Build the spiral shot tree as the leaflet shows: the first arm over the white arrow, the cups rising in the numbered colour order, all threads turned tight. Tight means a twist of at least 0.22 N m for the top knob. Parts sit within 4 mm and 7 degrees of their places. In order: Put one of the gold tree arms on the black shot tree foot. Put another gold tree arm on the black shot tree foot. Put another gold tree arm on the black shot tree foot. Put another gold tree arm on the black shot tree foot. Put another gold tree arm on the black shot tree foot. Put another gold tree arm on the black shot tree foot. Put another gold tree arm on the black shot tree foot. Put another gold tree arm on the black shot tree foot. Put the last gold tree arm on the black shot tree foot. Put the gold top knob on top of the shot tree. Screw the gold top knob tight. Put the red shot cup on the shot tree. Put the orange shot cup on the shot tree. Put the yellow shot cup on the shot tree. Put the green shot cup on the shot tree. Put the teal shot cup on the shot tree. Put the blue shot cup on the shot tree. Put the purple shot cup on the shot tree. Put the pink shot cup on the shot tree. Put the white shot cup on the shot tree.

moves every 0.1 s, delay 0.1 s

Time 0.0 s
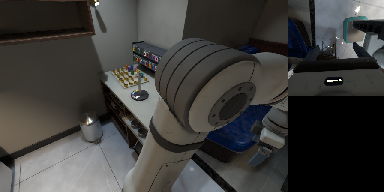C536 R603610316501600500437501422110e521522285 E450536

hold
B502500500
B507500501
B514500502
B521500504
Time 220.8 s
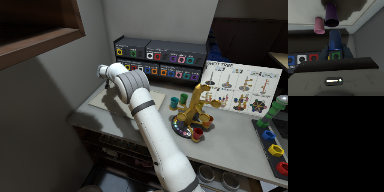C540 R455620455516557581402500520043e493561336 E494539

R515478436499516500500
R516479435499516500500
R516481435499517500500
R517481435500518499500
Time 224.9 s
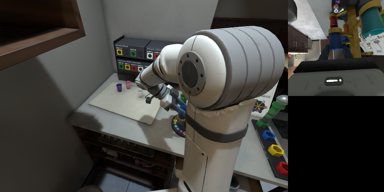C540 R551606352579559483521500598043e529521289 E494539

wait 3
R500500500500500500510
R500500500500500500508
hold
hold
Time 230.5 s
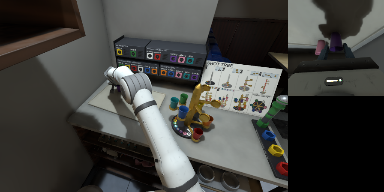C540 R455642455502578562400500503043e496567342 E494539

hold
R500500499500500500495
hold
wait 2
R500494500
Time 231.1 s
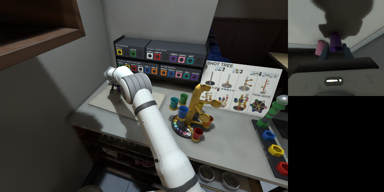C540 R455642455502578562400500503043e496567342 E494539

R500486500
R502472498500501501500
R506462495500502501500
R515457487500505500500
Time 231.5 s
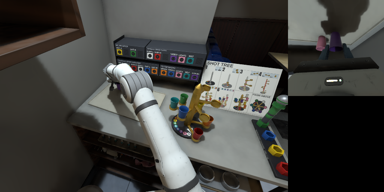C540 R456632454503578562400500505043e497563339 E494539

R524458479500508499500
R534461470500511500500
R541465464499513500500
R544468460499514500500
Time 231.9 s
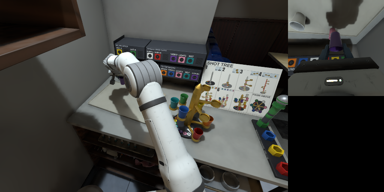C540 R469616443511578561402499519043e504547328 E494539

R545471459499514499500
R546473458500514499500
R547474458500515500500
R547475457500515500500
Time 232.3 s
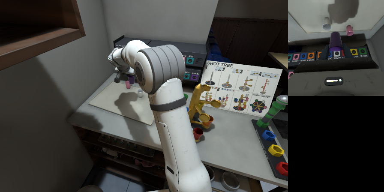C540 R488605426523578558407499538043e514532313 E494539

R547477457499515500500
R546478456499515500500
R546478456499515499500
R546478455499515499500
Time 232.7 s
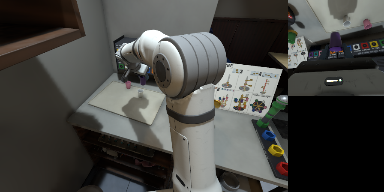C540 R505596410533579552416499554043e521525301 E494539

R546479454500515500500
R546479454500515500500
R545479454499515500500
R545480454499516499500
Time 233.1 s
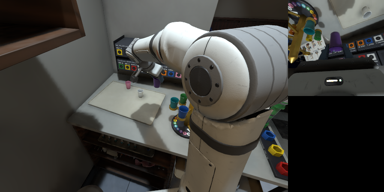C540 R526587389544579543431499572043e532519279 E494539

R546481453499516499500
R547484452500517500500
R547488452500518500500
R548494452499518500500
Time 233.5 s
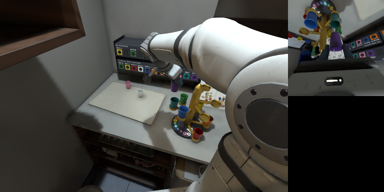C540 R543581371552579534447499585043e536518267 E494539

R548499453499519499500
R548506455500520499500
R546513459500519500500
R537519470499516500500
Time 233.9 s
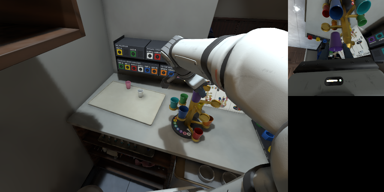C540 R563582352559579518471499596043e538519253 E494539

R527521481499512500500
R515520493499507499500
R507516500500504500500
R501509502
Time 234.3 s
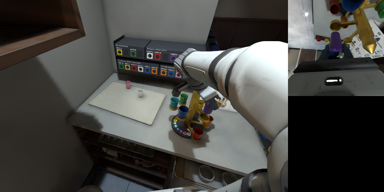C540 R573590345561579509486500599043e537519251 E494539

R500503501500500500500
R500500500
hold
hold
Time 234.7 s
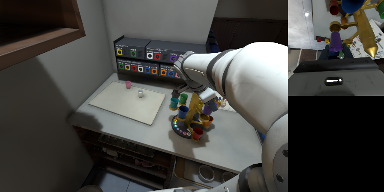C540 R573592346561579509486500599043e537519253 E494539

hold
R500502500
R500506501500500501500
R500512501
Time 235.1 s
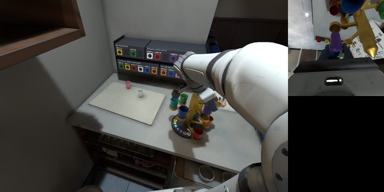C540 R573593346561579509486500599043e537519253 E494539

R500515501500500501500
R500515500
R500514500
R500510500
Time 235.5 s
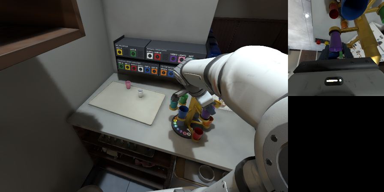C540 R573599346560580509486500599043e537518256 E494539

R500506500
R500503500
hold
hold
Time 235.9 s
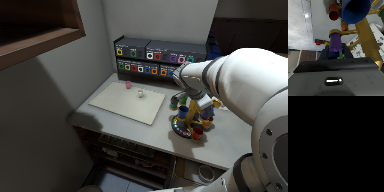C540 R573600347560579509486500599043e537518256 E494539

R500500500500500500500
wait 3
R500500500500500500510
R500500500500500500508
hold
hold
